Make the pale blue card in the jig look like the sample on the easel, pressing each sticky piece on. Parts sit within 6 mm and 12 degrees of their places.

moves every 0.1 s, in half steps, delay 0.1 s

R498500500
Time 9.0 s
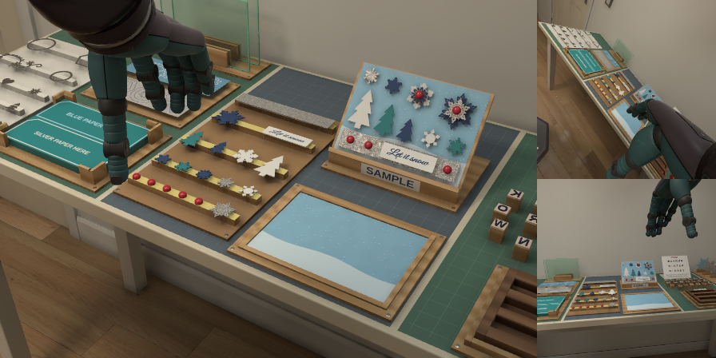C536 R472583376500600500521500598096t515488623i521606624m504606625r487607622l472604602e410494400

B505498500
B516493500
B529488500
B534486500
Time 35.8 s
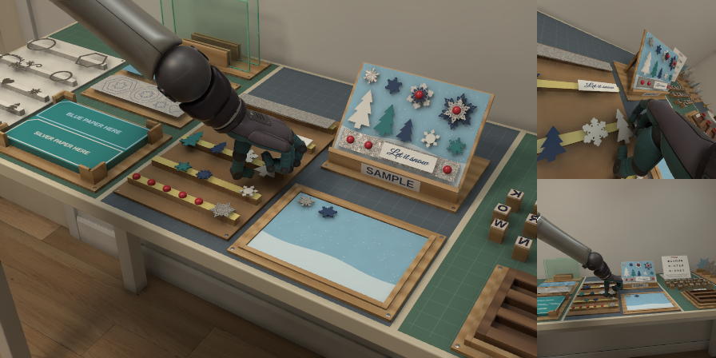C536 R498663472504600501597496524028t516517607i516577607m507543574r490541566l479539560e403558480

Rt500504500i500495500
Rt500502500i500495500
Ri501495500
Rt500496500i500498500
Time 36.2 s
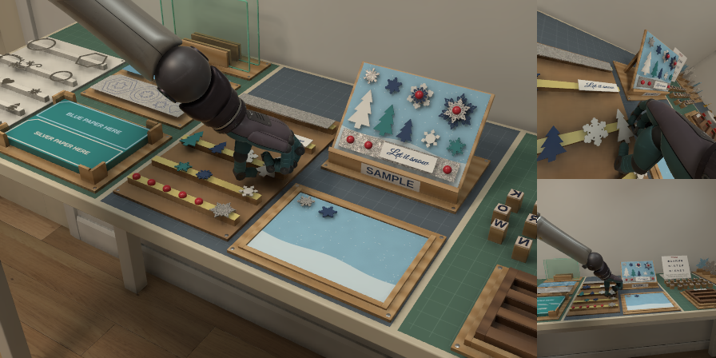C536 R498663472504600501597496524019t516522606i517570608m507543574r490541566l479539560e403558480

Rt500499500i500499499r500500499l500500499
Rt500501500i500497499m500500498r500500497l500500498
Rm500500497l500500497
Rt501503499i501496499m500500497r500500497
Rt501503499i501495499m500500497r500500497l500500498
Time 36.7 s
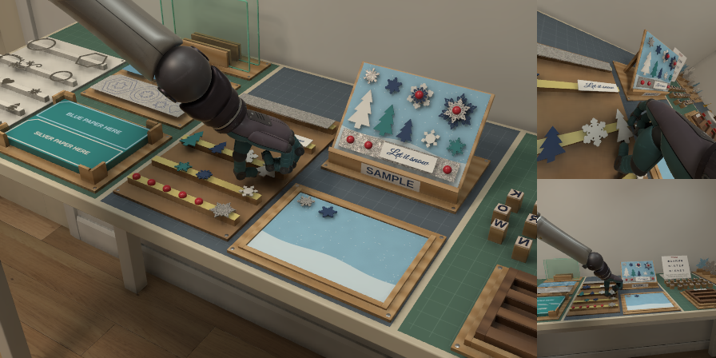C536 R498663472504600501597496523018t517522606i517569607m507544571r490540563l479539557e403558480

R498494500t500503499m500500497l500501498
R498490500r500501498
R498478500m500500498l500501499
R501466494r500501498l500500499
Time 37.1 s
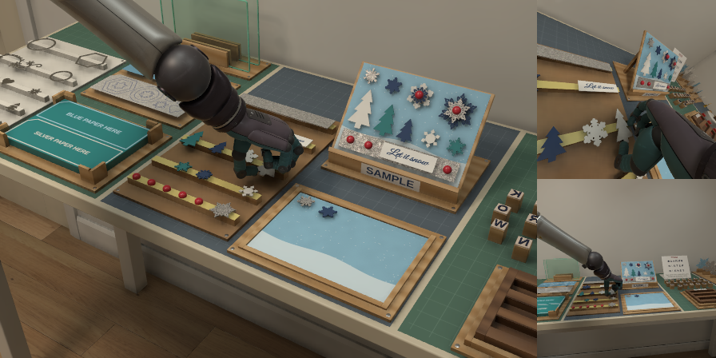C536 R498662472503600501597496524017t517524606i517568608m507544568r490541561l478540555e403557480

R505456474t500501500i500497499
R509454449
R517460413t500501499
R522474386
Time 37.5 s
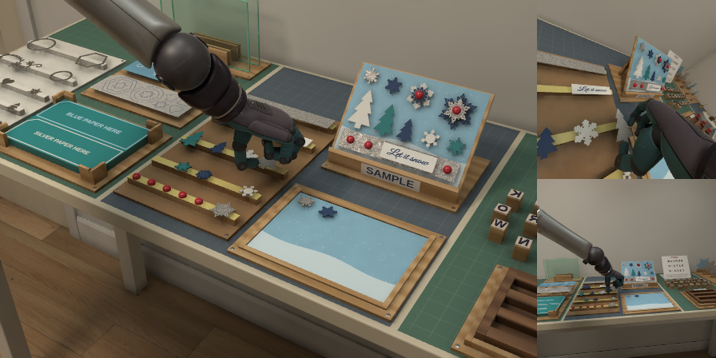C536 R499656469504600501597496524017t517524607i517568608m507544567r490542559l478540554e403554479

R528492368
R527512364
R525528380
R519538401
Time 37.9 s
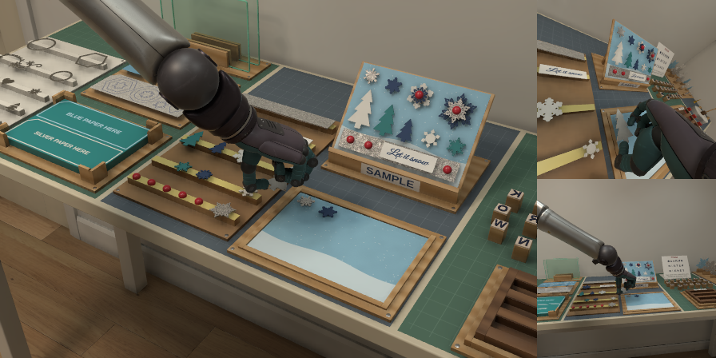C536 R503655450503600501597497524017t517524606i517568608m507544567r490542559l478540554e410556477

R511532437
R506520464
hold
hold
